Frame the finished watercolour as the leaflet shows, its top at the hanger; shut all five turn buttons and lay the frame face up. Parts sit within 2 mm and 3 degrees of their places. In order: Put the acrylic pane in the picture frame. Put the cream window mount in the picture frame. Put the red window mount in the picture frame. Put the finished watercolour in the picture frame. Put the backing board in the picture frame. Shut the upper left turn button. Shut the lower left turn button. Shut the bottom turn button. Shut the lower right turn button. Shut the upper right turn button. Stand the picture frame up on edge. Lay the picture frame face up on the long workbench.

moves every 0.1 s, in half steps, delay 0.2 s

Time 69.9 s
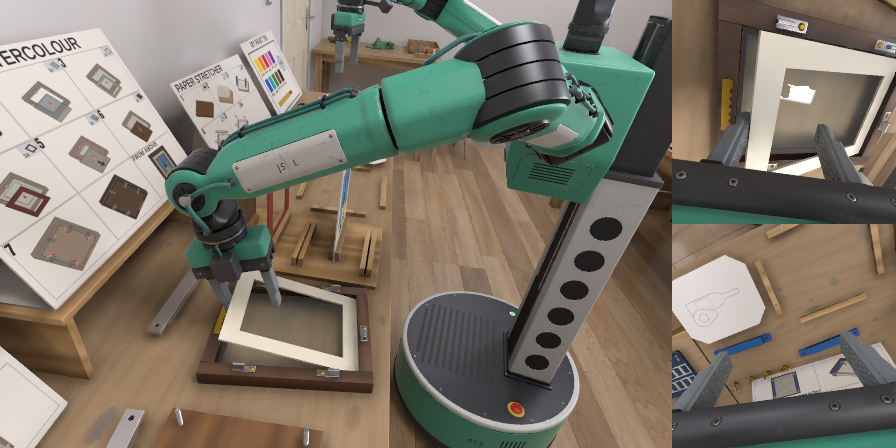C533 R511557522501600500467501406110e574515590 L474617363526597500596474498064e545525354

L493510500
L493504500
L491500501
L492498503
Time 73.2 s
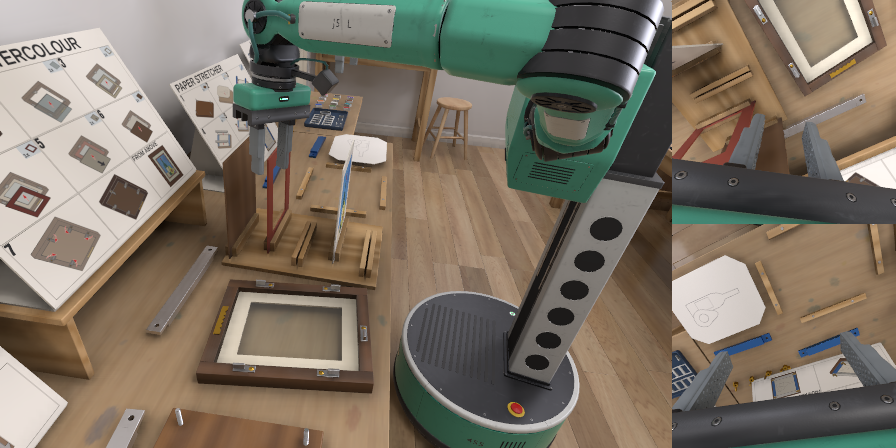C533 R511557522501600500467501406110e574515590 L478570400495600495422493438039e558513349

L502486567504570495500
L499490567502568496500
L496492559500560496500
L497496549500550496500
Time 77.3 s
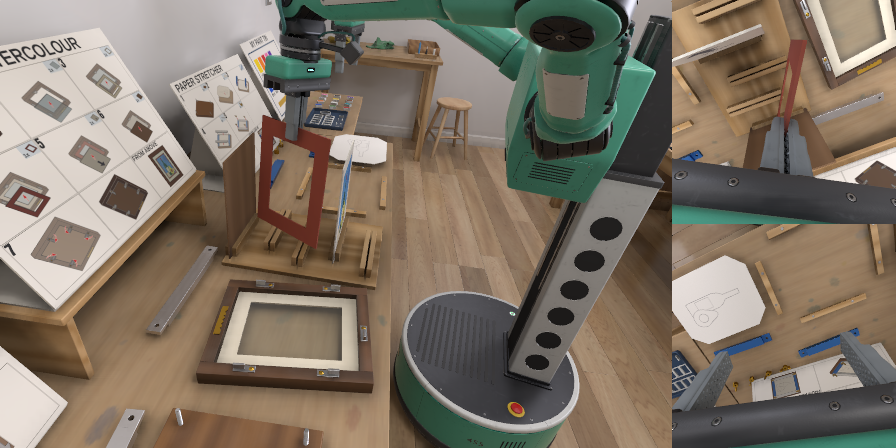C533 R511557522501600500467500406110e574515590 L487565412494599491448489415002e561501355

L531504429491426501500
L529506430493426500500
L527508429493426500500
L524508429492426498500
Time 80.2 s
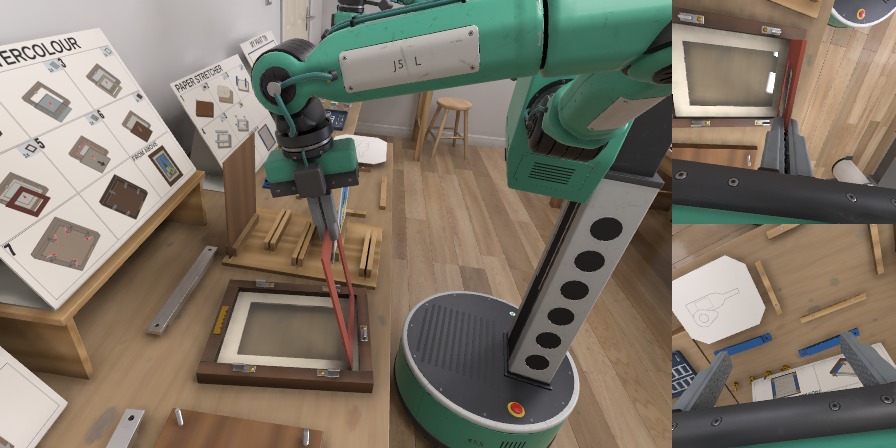C533 R511557522501600500467500406110e574515590 L503580363526597499597474496002e577504344

L506498501500500500540
L503498501500500500533
hold
hold
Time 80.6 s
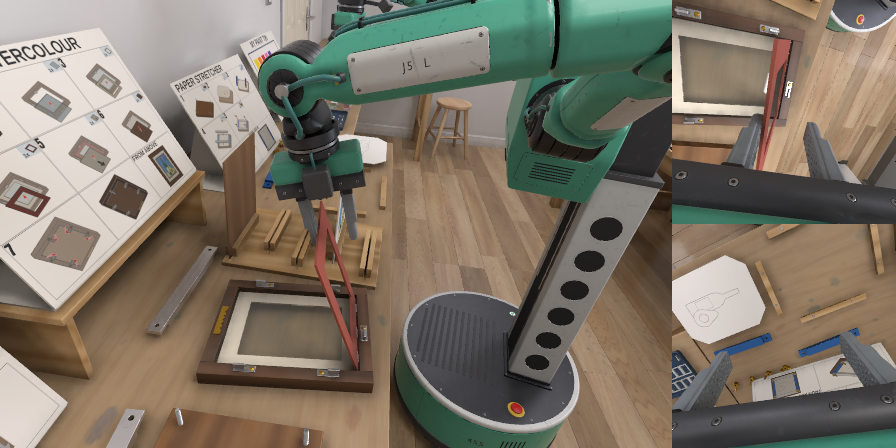C533 R511557522501600500467500406110e574515590 L505581363526597500597474498059e579504343

L498500501
L478510499
L455522500e446516515
L439538500
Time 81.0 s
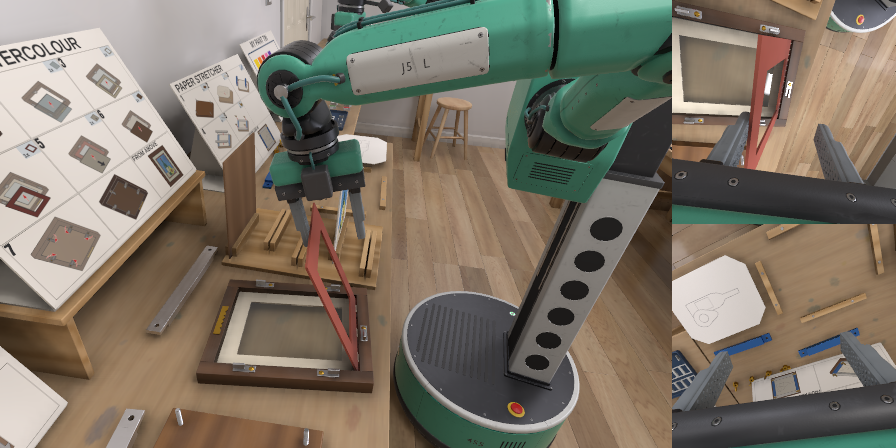C533 R511557522501600500467500406110e574515590 L504581363526597500597474498064e577505344

L432550500
L433560499498500501500
L437568501
L444574502
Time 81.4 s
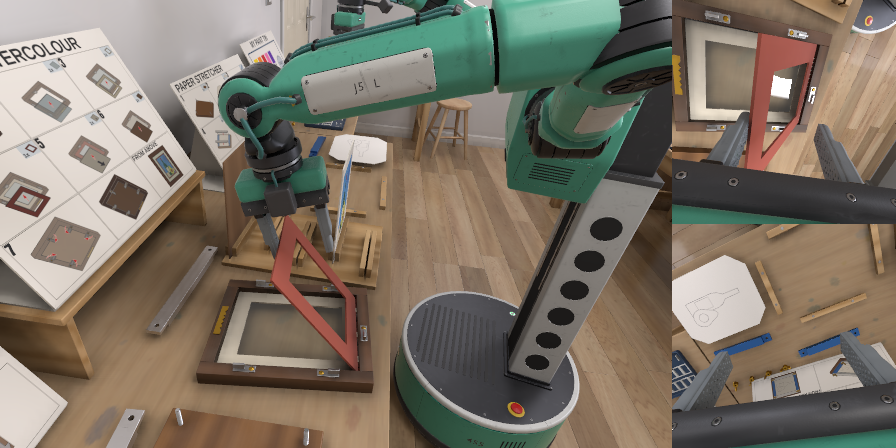C533 R511557522501600500467501406110e574515590 L492588363526596500596474498064e566509347

L455574500
L465570501e445530529
L475562501
L484550501
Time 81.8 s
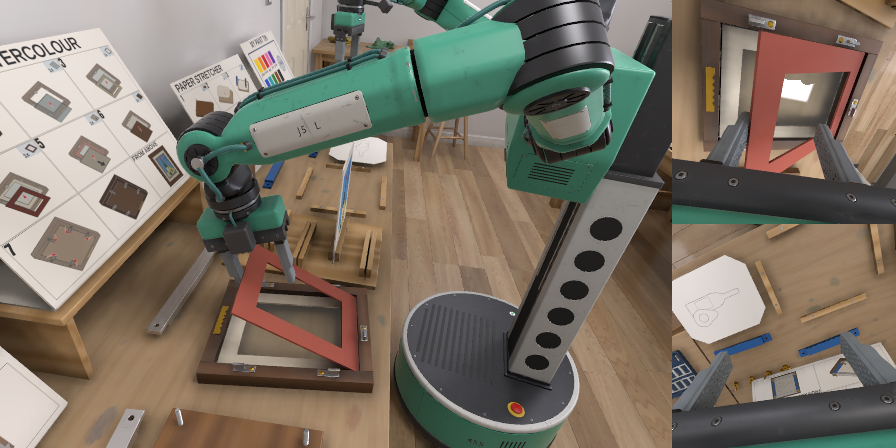C533 R511557522501600500467501406110e574515590 L479604363527596499596473498064e551516352

L490544499
L494530501
L494518501
L494508501
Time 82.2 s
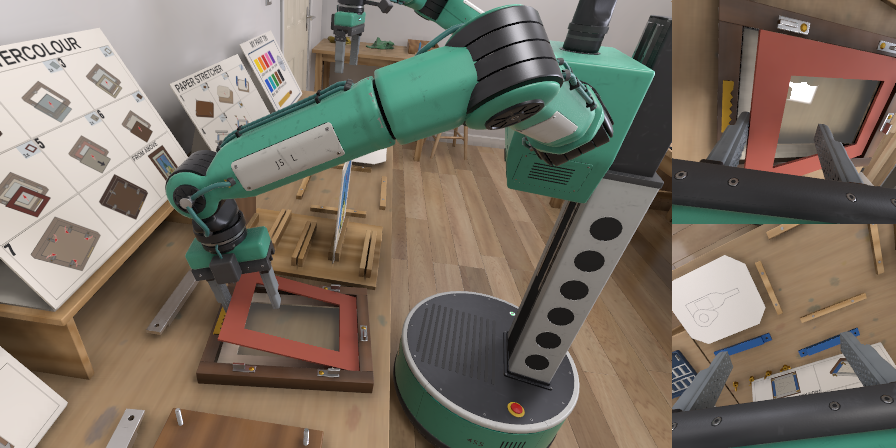C533 R511557522501600500467501406110e574515590 L474617364526596500596474498064e544521356

L494504501
L491500501
L491498501
hold
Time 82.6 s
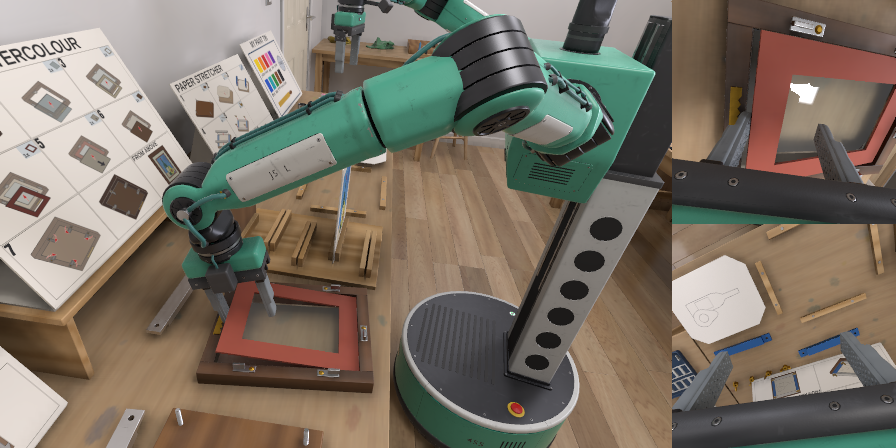C533 R511557522501600500467500406110e574515590 L473620364526597500597474498064e542523358

hold
hold
hold
L503470501
L503442501500502500497
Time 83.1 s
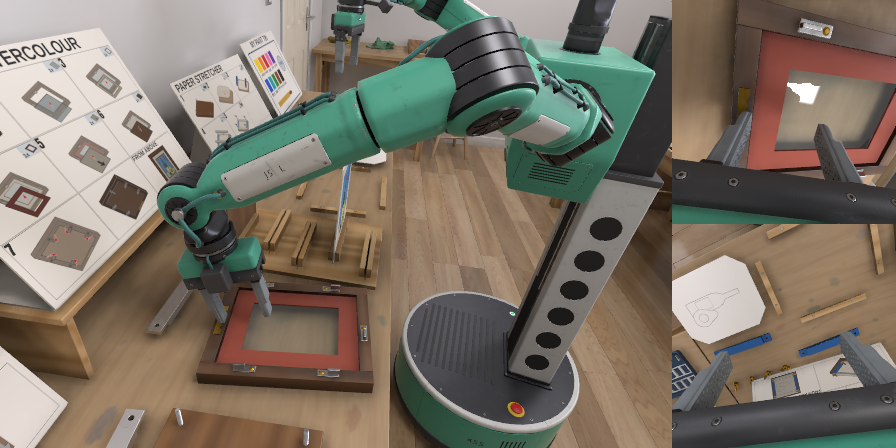C533 R511557522501600500467501406110e574515590 L471620364526597500597474498064e540524359

L501426502499518503500
L504428502499536503497
L504434507501554502500
L505444511502564503495
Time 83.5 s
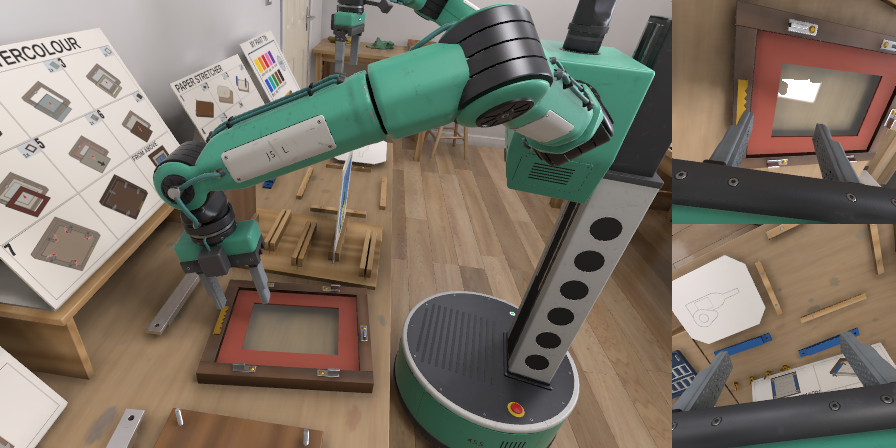C533 R511557522501600500467501406110e574515590 L471611364525597498597475493061e543520357

L506448517503570505500e520476495
L508448524503570505497
L512446530502570503500
L512448535504570502495
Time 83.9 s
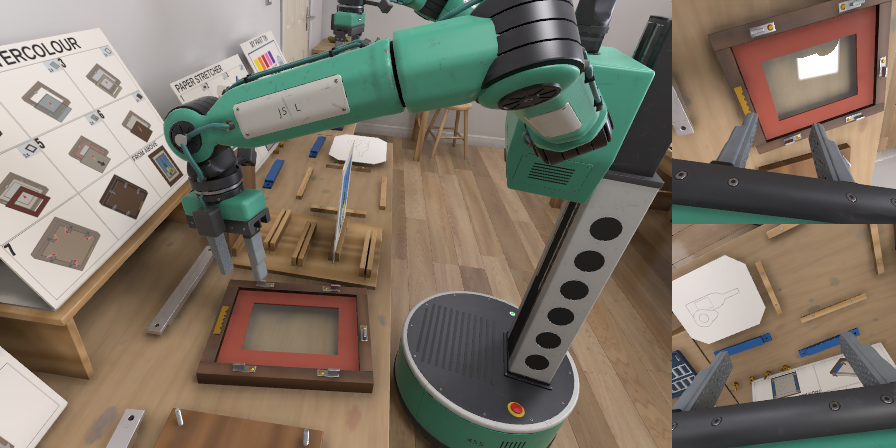C533 R511557522501600500467501406110e574515590 L472599365519598490585478451053e549514355

L515450540504570502500
L517452543506570501497
L520452547506570501500
L522452550507570500500
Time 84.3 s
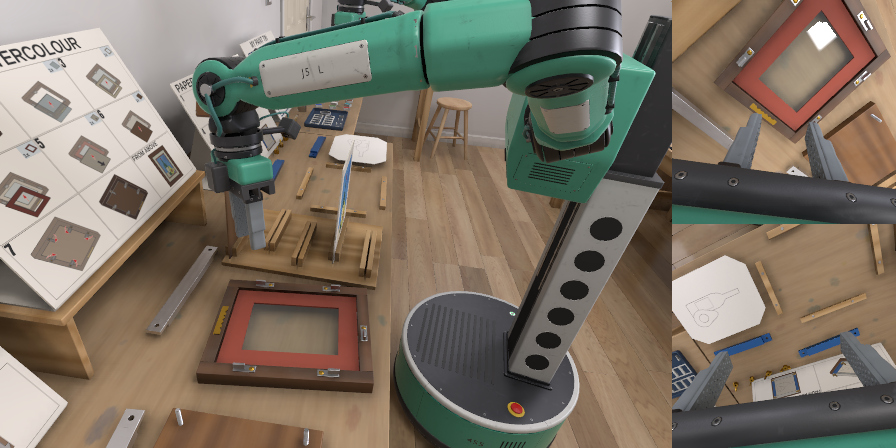C533 R511557522501600500467500406110e574515590 L474588372509598484549482415045e555511352

L526456552507568500500
L529458555507568500500
L532462555506570499500
L533464557506570499497
